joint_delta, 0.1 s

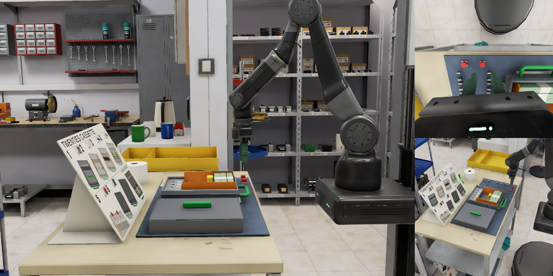R joints 18 31 104 0 46 -23, 419 -189 113, 0 0 -100, -8 100 0, 31. Torso joints 469. Base. Camera 550 1384 413, 0 -99 -14, -100 0 -1

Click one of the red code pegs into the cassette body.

R508522504500475536500
